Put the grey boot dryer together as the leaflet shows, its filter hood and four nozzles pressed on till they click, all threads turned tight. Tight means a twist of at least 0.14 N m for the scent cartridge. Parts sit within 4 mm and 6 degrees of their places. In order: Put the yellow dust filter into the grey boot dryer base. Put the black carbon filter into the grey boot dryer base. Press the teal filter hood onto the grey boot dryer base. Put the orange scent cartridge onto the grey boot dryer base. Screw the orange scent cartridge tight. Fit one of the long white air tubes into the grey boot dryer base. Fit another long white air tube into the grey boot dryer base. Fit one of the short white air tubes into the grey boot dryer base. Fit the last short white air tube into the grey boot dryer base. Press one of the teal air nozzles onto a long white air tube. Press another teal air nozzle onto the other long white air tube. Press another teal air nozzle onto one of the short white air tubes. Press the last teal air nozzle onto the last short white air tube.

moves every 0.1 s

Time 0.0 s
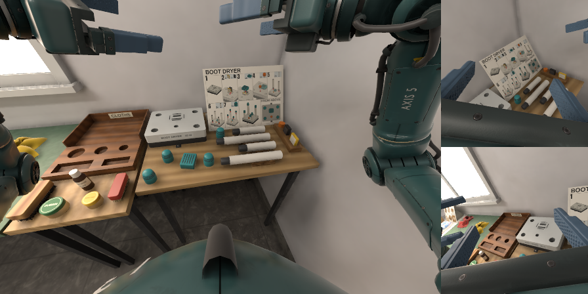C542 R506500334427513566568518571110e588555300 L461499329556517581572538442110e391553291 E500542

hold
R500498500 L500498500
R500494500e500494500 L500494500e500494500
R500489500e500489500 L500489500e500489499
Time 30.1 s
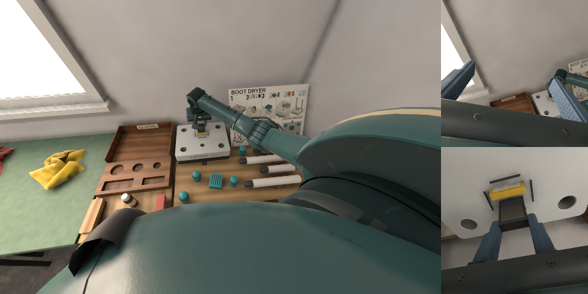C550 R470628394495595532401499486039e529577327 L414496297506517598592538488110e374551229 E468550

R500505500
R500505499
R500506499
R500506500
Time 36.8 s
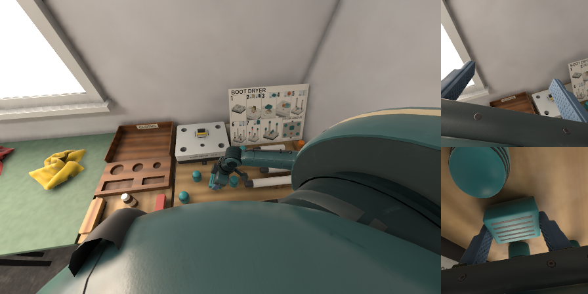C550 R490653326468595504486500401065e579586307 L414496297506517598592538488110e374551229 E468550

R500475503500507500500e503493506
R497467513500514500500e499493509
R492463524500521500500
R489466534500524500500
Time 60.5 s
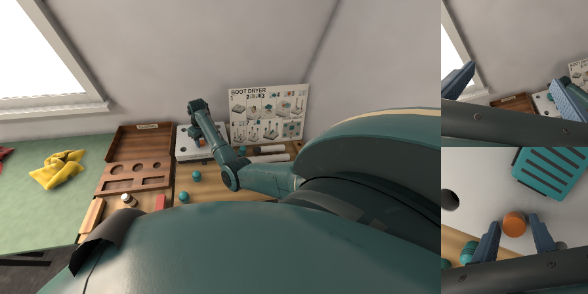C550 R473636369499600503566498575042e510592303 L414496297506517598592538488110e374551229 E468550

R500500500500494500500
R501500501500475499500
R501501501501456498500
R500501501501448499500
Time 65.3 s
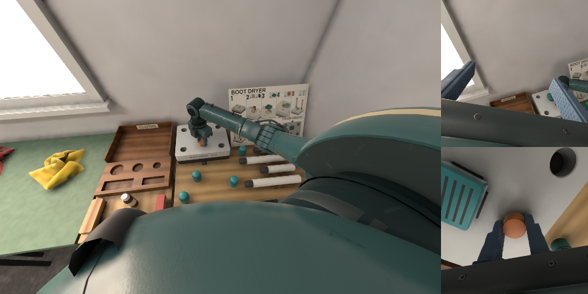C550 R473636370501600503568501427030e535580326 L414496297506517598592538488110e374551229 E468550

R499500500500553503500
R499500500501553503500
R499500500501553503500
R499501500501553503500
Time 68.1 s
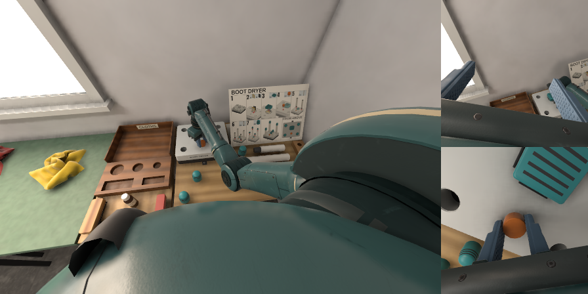C550 R472636370499600503565498576030e510592303 L414496297506517598592538488110e374551229 E468550

hold
hold
R500500500500500500500
hold
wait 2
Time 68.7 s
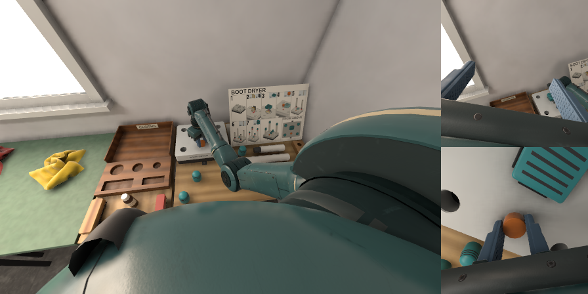C550 R472636369499600503566498575030e509592303 L414496297506517598592538488110e374551229 E468550

R501500500500500500512
hold
R500500500
hold
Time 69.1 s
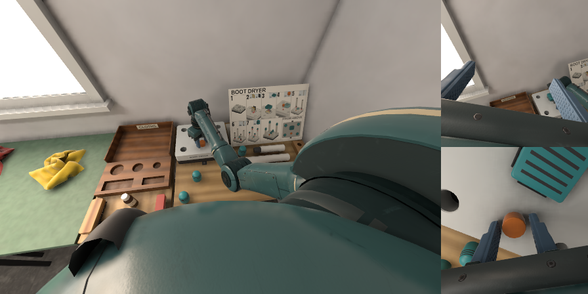C550 R472636369499600503566498575042e509592303 L414496297506517598592538488110e374551229 E468550

R500500500500497500500
R501500500500479499500
R502501501500459498500
R501501500500449498500
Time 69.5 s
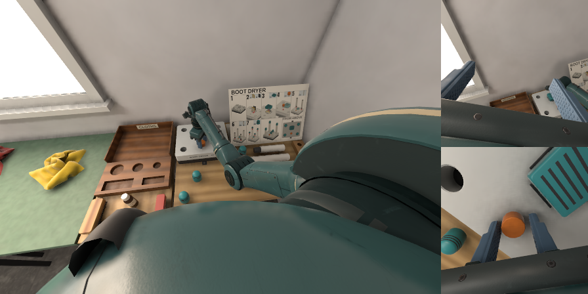C550 R473637370500600503530497595042e512592304 L414496297506517598592538488110e374551229 E468550

R500500500500447498500
R500500500500447499500
R500500500500447499500
R500500500501447499500e516499511
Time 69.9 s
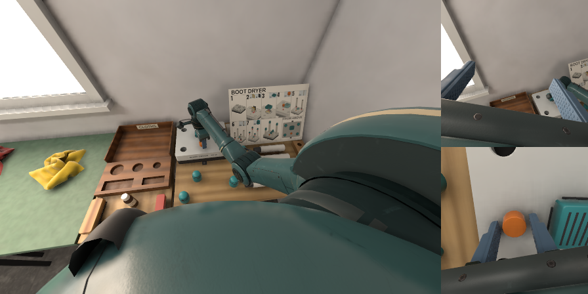C550 R473637369500600503451497587042e518592308 L414496297506517598592538488110e374551229 E468550

R499499500501447499500
R499500500500447498500
R499500500500447498500
R500500501500448499500
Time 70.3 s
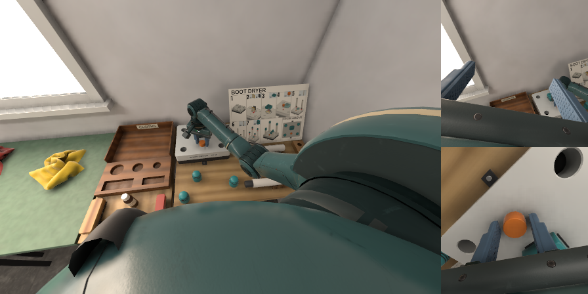C550 R473637369500600503403499525042e524591313 L414496297506517598592538488110e374551229 E468550

R500499500500448499500
R500500500500447498500
R500500500500447498500
R500500500500447499500
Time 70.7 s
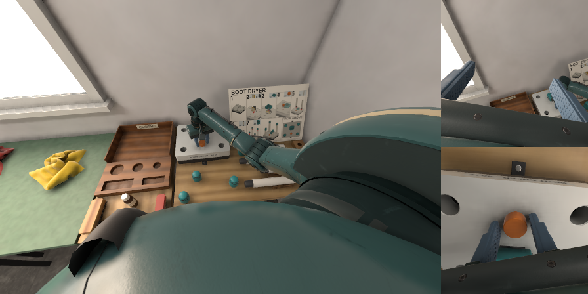C550 R473637370500600503410501456042e529588317 L414496297506517598592538488110e374551229 E468550

R500500500500447499500
R500499500501447498500
R499499500501447498500
R499500500500447499500
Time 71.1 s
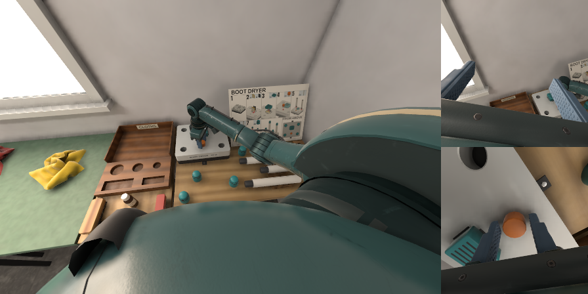C550 R473637369500600503480503402042e532585321 L414496297506517598592538488110e374551229 E468550

R500500500500448499500
R500500500500448498500
R500500500501447498500
R500500500501447499500
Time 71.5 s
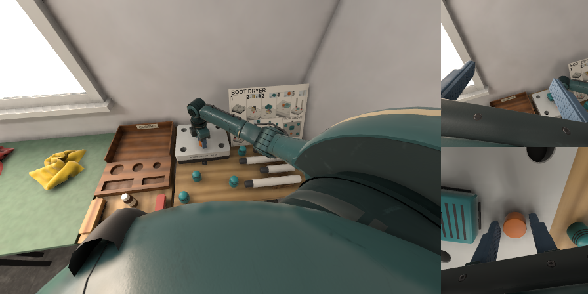C550 R473637370500600503557503418042e535581324 L414496297506517598592538488110e374551229 E468550

R500500500500447499500
R500499500500447498500
R500500500501447498500
R499500500501447499500
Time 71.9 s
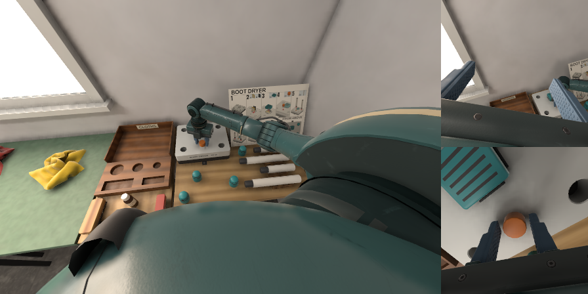C550 R473637369500600503597501475042e537578327 L414496297506517598592538488110e374551229 E468550

R500500500500447498500
R500500500500447498500
R500500500500450499500
R500500500500467499500
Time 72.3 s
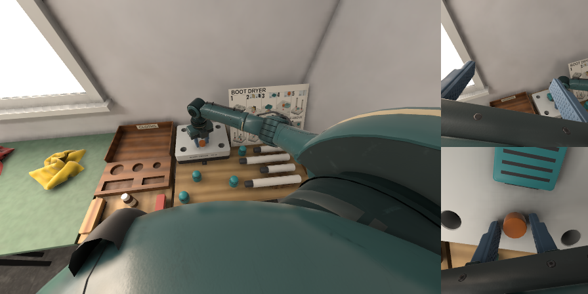C550 R473637370500600503583499556042e538575330 L414496297506517598592538488110e374551229 E468550

hold
R500500500500498500500
hold
R500500500500500500485
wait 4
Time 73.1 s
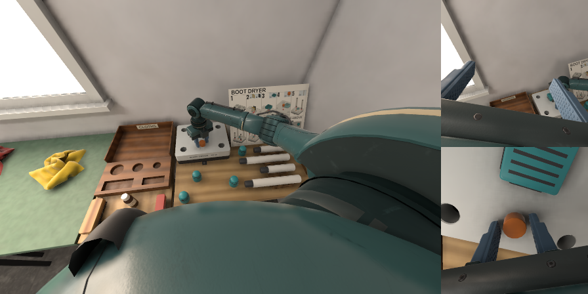C550 R473637370500600503580498560042e538574330 L414496297506517598592538488110e374551229 E468550

hold
hold
hold
R500500500500503501500
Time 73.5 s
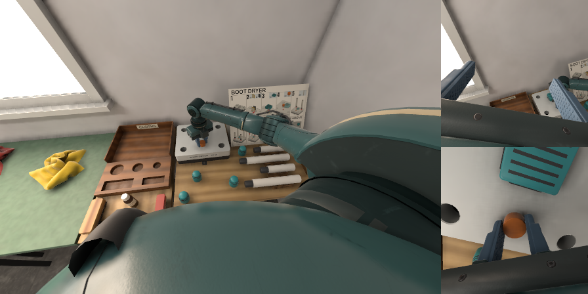C550 R473637370500600503580498560031e538574330 L414496297506517598592538488110e374551229 E468550

R500500500500521501496
R500500500500541501500
R500500500500551502500
R500500500499553502500
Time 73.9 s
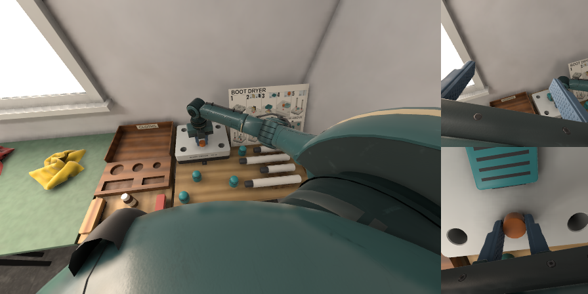C550 R473637370501600503599499513030e537576329 L414496297506517598592538488110e374551229 E468550

R500500500499553503500
R500500500500553503500
R500500500500553503500
R499500500500553503500
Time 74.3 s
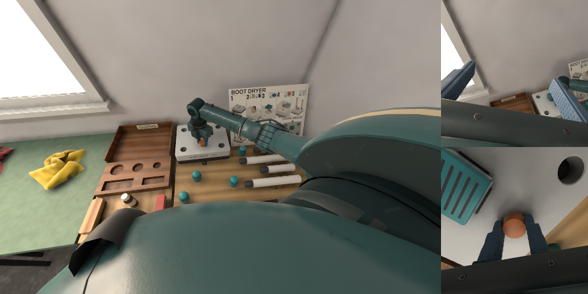C550 R473637369501600502578501437030e536580326 L414496297506517598592538488110e374551229 E468550

R499500500500553503500
R500500500501553502500
R500500500501553502500e498507494
R500500501501553502500
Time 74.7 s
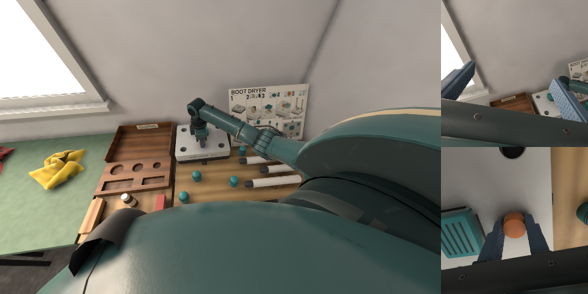C550 R473637369500600502518502402030e534583323 L414496297506517598592538488110e374551229 E468550

R500500501501553502500
R500500501501553502500
R500500501501553502500
R500500501500553502500
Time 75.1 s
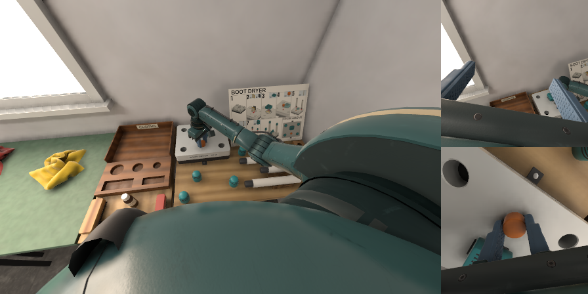C550 R473637369500600503433502426030e531586319 L414496297506517598592538488110e374551229 E468550

R500500501500553502500
R500500501500553502500
R501501501500553503500
R501501501500553503500
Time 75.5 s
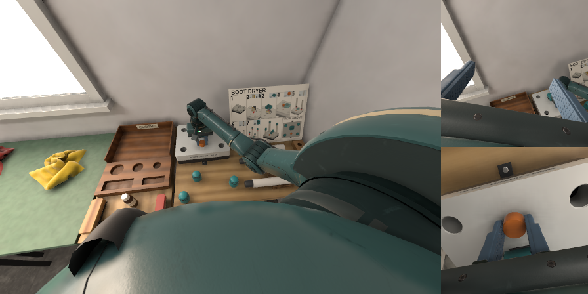C550 R473637369500600503400500497030e526590315 L414496297506517598592538488110e374551229 E468550

R501501501500553502500
R501501501500553502500
R501501501500553503500
R502501501501553503500e492505491
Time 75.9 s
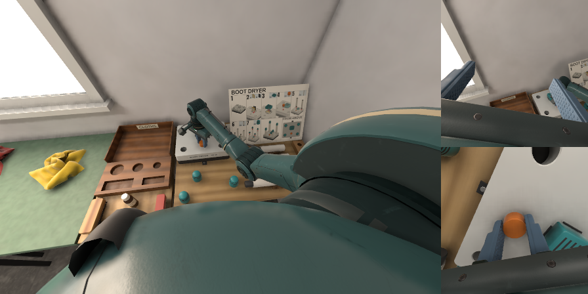C550 R473637369500600502429499570030e521591311 L414496297506517598592538488110e374551229 E468550

R502501501501553502500
R502501501501553502500
R502501501501553502500
R502501501500554501500
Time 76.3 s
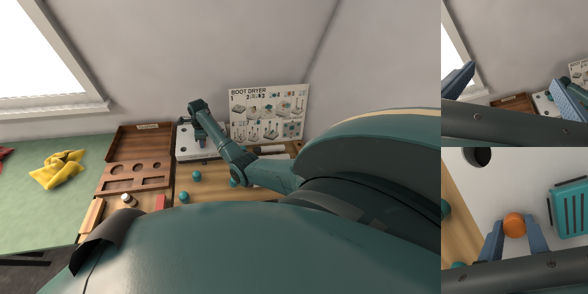C550 R473637369499600502501498600030e515592306 L414496297506517598592538488110e374551229 E468550

R502501501500554501500
R502501501500550501500
R503501501500532501500e495500496
R502501501500512500500
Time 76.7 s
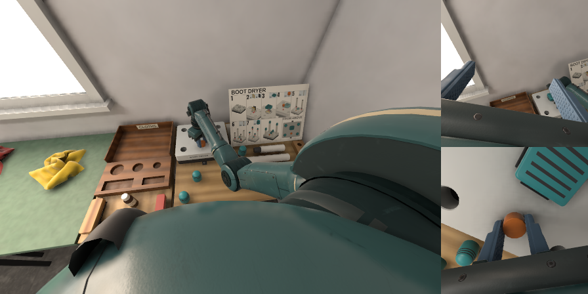C550 R473637369499600503564498577030e510592303 L414496297506517598592538488110e374551229 E468550

hold
hold
R500500500500500500500
hold
